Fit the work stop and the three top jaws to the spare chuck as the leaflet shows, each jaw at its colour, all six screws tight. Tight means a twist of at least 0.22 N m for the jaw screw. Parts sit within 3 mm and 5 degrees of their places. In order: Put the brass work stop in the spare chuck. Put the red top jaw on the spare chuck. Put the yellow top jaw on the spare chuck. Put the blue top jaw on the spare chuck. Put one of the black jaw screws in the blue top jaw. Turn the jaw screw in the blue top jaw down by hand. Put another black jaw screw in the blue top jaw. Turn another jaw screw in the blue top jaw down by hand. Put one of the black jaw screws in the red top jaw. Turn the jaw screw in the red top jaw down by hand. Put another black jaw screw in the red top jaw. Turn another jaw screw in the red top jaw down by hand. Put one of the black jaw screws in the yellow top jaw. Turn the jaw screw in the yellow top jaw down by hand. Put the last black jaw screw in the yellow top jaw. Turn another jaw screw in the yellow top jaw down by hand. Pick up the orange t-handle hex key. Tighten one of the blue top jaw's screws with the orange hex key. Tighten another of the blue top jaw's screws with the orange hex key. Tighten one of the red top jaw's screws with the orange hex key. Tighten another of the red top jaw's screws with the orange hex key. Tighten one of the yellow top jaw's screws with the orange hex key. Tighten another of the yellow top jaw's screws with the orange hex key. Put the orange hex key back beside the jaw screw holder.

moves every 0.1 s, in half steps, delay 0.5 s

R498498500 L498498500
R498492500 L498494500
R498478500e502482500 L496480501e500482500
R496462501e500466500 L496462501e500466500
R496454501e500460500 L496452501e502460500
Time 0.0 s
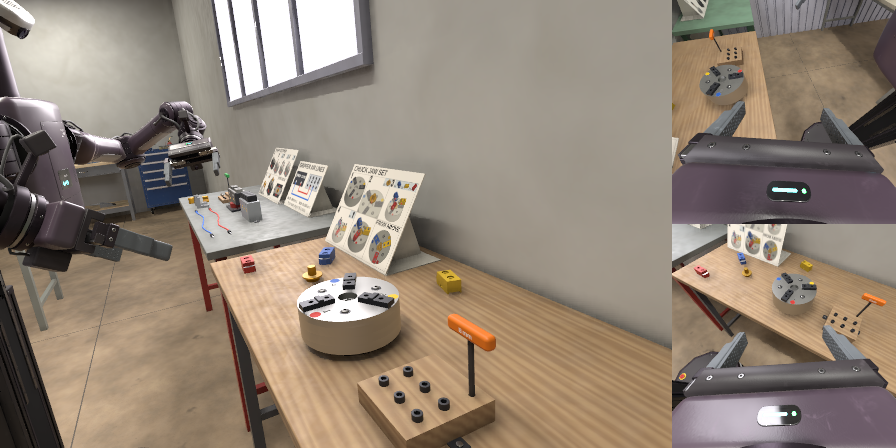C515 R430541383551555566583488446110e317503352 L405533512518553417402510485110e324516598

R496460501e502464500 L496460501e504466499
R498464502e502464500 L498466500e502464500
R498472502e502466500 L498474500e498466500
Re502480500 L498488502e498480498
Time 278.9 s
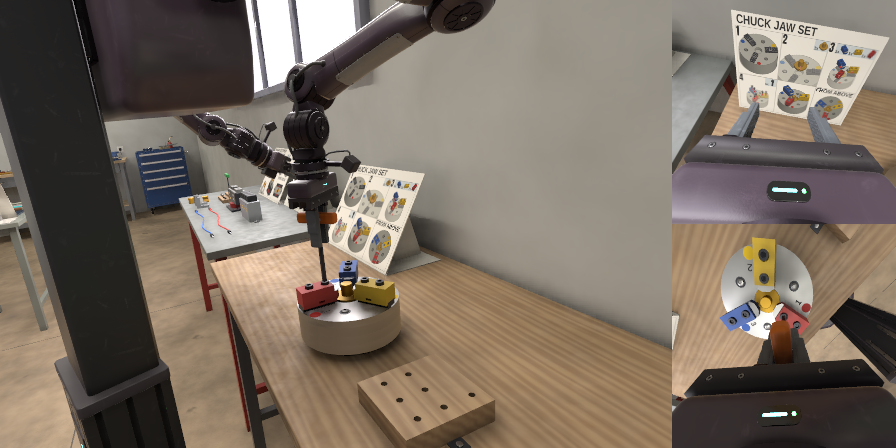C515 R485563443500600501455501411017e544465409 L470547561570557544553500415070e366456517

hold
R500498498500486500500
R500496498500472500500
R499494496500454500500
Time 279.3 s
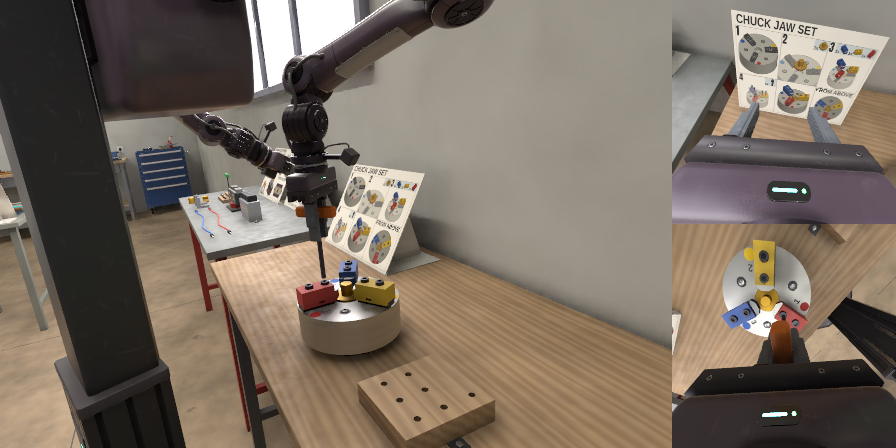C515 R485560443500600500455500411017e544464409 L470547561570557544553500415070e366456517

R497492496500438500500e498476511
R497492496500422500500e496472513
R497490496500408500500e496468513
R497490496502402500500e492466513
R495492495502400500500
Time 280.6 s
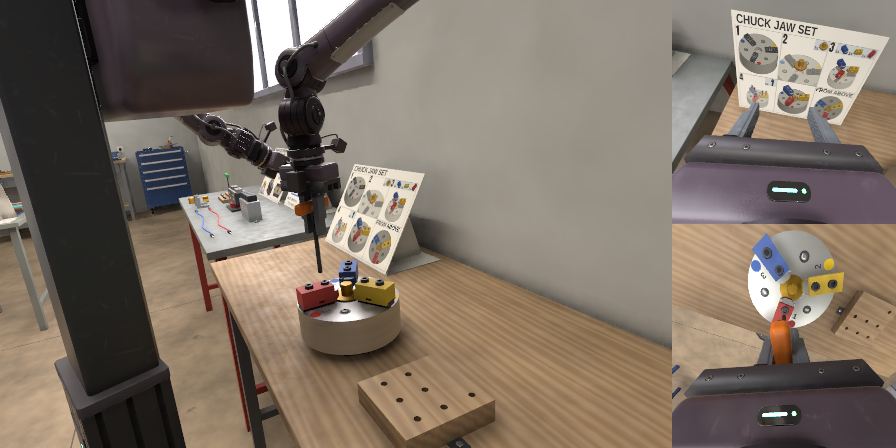C515 R483557442500600500578500437017e541451415 L470547561570557544553500415070e366456517

R493498495500398500500
R491498493500398502500e474468516
R491498493500398502500
R491498493500400500500
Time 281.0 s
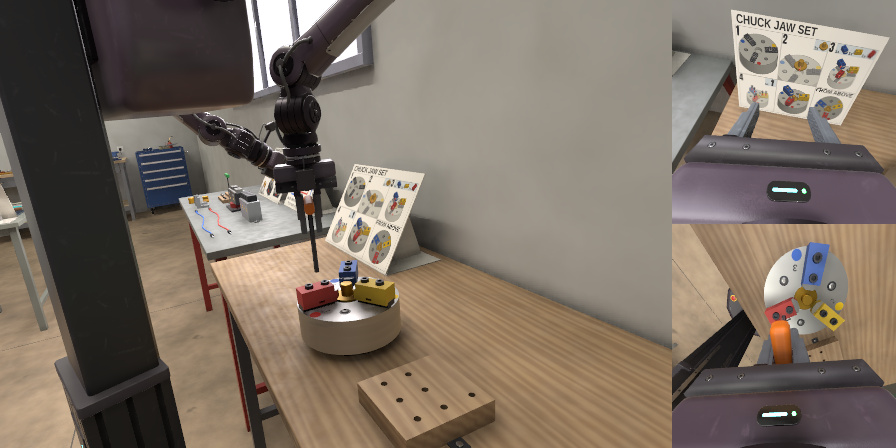C515 R482556442500600500598500518017e537444418 L470547561570557543553500415070e367456517

R491498493502400500500
R493498493502404500500
R495498495500416500500
R495502495500430500500e485492509
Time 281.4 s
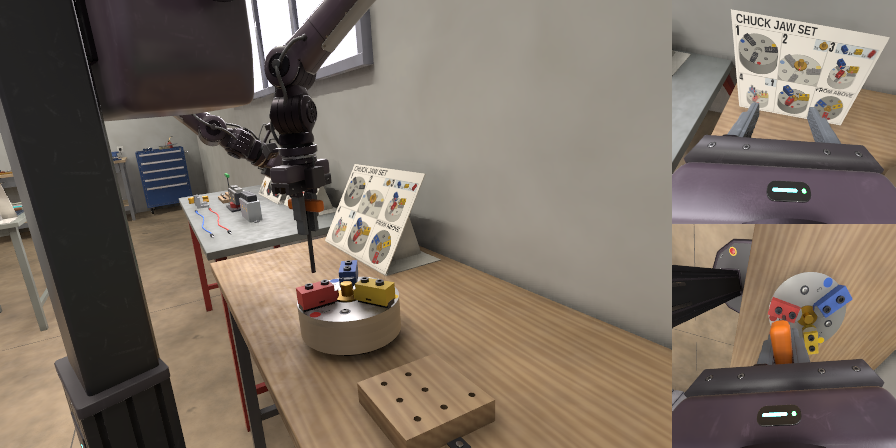C515 R480556441500600500558500582017e533438422 L470547561570557543553500415070e367456517

R495508497500452500500e501514504
R497510496500472500500e503520504
R499508496500488500500e499512504
Re498504502
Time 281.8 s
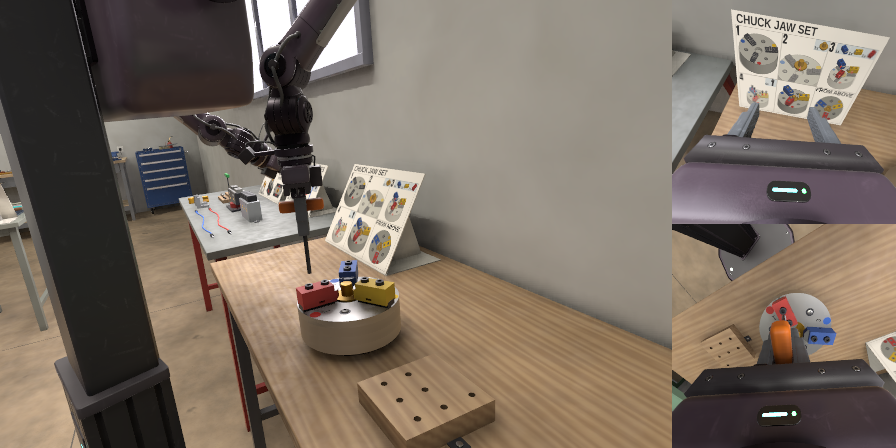C515 R478556440500600500495500600017e527432425 L470547561570557544553500415070e366456517

hold
hold
R499506496502498500500
R499516496
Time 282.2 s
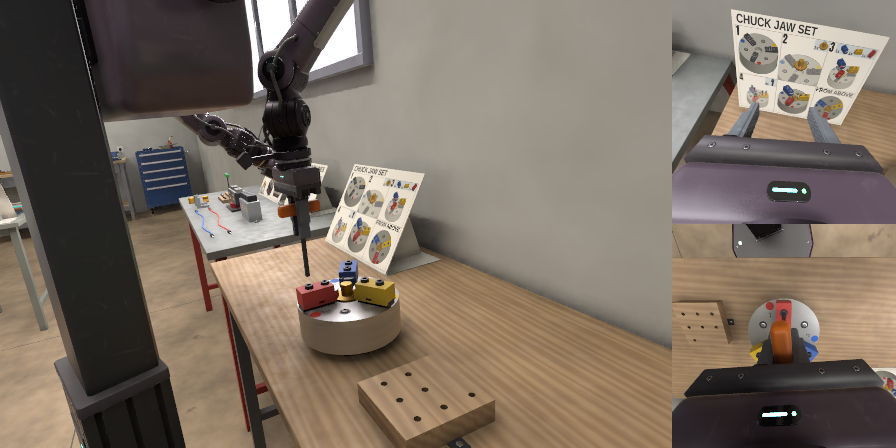C515 R477558440500600500450500587017e526433427 L470547561570557543553500415070e366456517

R499518496e503524504
R500514498e506526501
R500512498e508526499
R499510496e512522496
